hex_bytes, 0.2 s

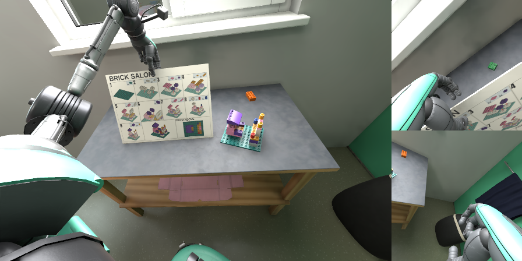R 404 158 1, 0 100 1, 52 -1 85, 28, tips 16 17 107, 16 76 108, 7 43 74, -10 40 66, -22 40 59. L -194 256 584, -2 97 -26, 1 -26 -97, 40, tips 15 -19 124, 24 -75 125, 6 -74 125, -10 -39 64, -22 -39 59. Base. Head 32 36. Camera 514, -8 72 69, 99 12 0

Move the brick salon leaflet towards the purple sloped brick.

800800800800800800B6180080080080080080080080080080080080080080080080484A7088008008008F1800800800800800800800800800800800800800800800800800800800800
